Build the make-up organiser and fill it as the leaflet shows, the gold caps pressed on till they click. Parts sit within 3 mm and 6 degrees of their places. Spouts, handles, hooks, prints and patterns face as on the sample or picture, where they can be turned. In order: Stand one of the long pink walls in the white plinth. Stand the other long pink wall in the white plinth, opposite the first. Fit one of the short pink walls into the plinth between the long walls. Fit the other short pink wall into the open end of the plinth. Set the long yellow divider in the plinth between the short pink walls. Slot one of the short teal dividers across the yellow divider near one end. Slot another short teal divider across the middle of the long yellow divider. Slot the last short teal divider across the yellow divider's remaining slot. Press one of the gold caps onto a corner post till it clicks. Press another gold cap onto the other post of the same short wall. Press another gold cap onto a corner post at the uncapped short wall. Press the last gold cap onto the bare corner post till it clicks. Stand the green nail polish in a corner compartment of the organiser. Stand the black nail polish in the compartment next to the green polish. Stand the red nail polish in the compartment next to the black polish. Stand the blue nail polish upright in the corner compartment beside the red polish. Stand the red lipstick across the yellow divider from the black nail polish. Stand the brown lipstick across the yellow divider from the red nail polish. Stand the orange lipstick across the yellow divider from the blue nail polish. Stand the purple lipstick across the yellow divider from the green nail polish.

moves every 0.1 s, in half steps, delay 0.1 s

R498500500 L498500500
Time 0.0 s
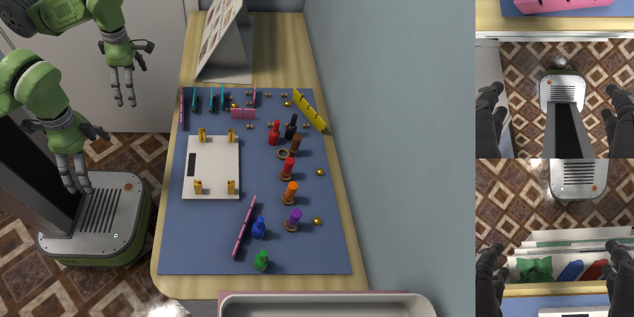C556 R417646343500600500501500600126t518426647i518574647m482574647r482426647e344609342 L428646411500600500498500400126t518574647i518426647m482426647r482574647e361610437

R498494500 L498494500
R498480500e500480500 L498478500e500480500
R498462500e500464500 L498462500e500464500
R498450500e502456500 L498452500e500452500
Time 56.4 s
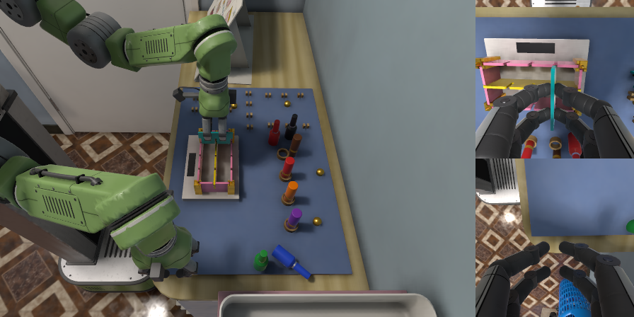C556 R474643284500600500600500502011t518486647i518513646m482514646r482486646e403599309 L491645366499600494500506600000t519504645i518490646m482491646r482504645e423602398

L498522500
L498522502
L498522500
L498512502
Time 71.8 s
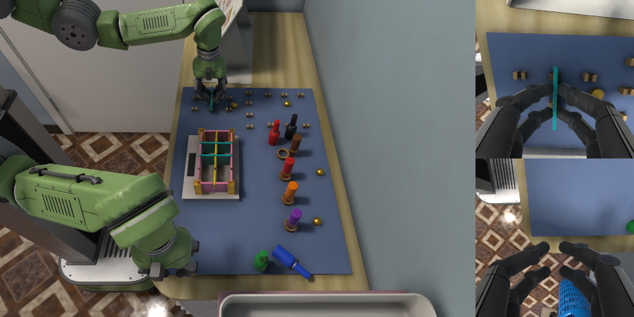C556 R474643284500600500600500502011t518486647i518513646m482514646r482486646e403599309 L485660414500600500600500501000t518508647i518492646m482493646r482508646e408601413

L498496500t500470480i500538471m500541469r500460470
L498486500i500538472m500540470
L498470498t500472481r500461471
L499442490500494500500
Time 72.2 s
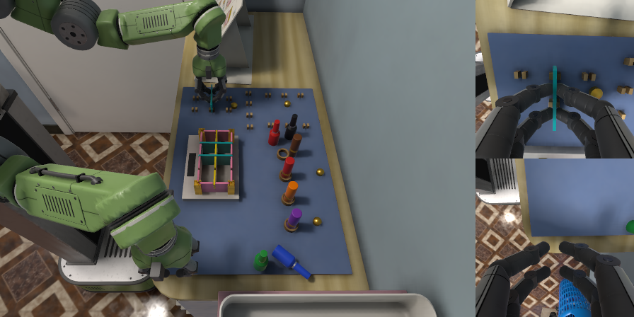C556 R474643284500600500600500502011t518486647i518513646m482514646r482486646e403599309 L485658414500600500600500501000t518506646i518493645m482493646r482507646e408601413

L501416474500484500500
L503414445500464500500
L505428419500446500500
L509458398498434502500
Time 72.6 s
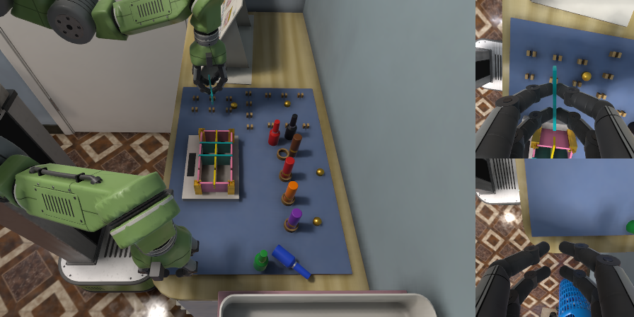C556 R474643284500600500600500502011t518486647i518513646m482514646r482486646e403599309 L485642406501600500598499519000t518506646i518493645m482494646r482507646e409596412

L510484390498428502500
L509498386498426500500
L509498386498424500500
L509498386498424500500
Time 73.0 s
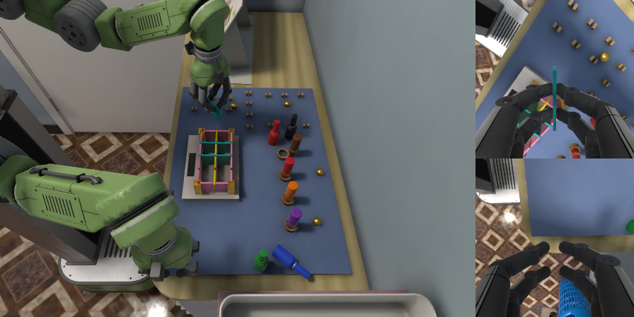C556 R474643284500600500600500502011t518486647i518513646m482514646r482486646e403599309 L488639379499600500570500571000t518506646i518493645m482494646r482507646e418597403

L509498386500426500500
L507500388500426500500
L508500392498428500500
L506504406498438498500
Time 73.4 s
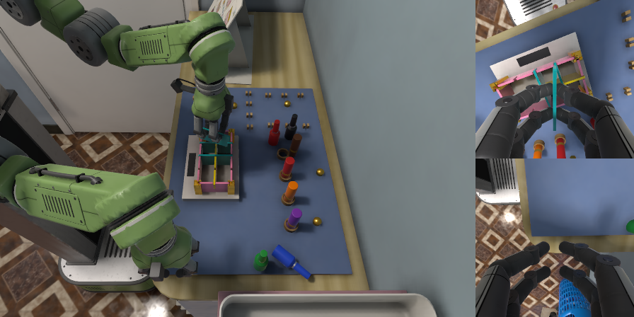C556 R474643284500600500600500502011t518486647i518513646m482514646r482486646e403599309 L490639358499600501530499595000t518506646i518493645m482494646r482507646e424598394

L504510427498450498500
L502516457498470498500
L502518484498486500500
L498512498
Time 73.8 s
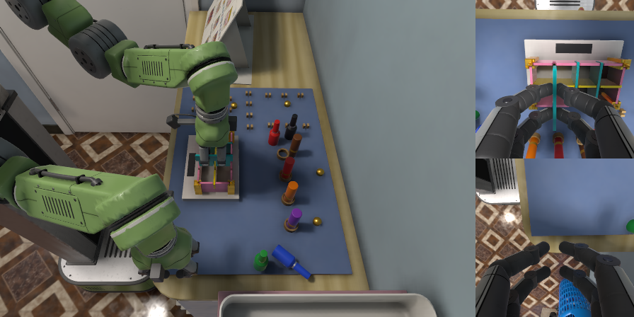C556 R474643284500600500600500502011t518486647i518513646m482514646r482486646e403599309 L491642344499600501499499600000t518506646i518493645m482494646r482507646e430599385

hold
L499498504498500498500
hold
hold
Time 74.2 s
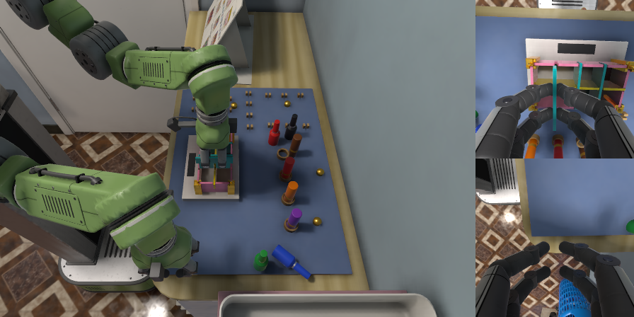C556 R474643284500600500600500502011t518486647i518513646m482514646r482486646e403599309 L491642344499600500499500600000t518506646i518493645m482494646r482507646e429600385

L496504503498504498500
L496510503498506498500
L497516504
L498520502
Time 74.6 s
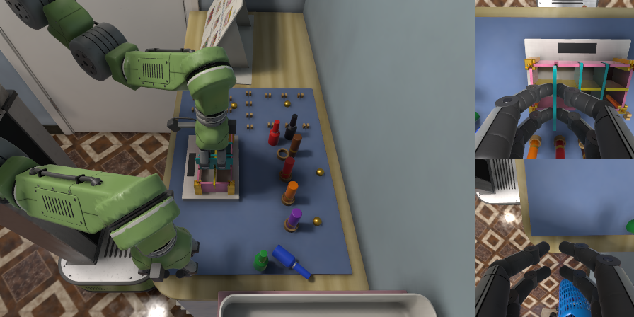C556 R474643284500600500600500502011t518486647i518513646m482514646r482486646e403599309 L491644344500600499501501600000t518506646i518493645m482494646r482507646e429601386

L498522502
L498522502e502520500
L498522502e500518502
L496522503
